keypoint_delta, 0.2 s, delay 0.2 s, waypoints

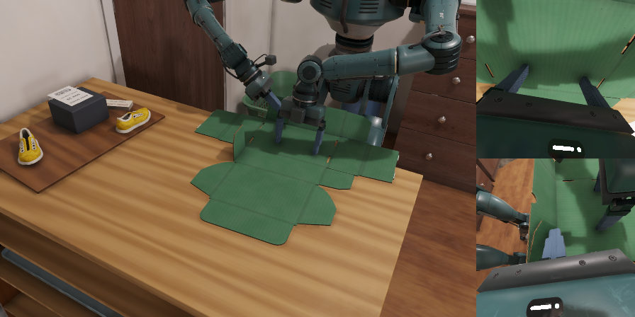R 134 606 1065, 67 68 -30, -28 -14 -95, 0. L 167 636 931, -9 98 -15, 87 0 -50, 101. Base. Camera 653, 1 59 80, 100 -1 0

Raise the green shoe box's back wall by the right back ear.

R468433471480531541458532489 L502511502504500499497499505 B500501500
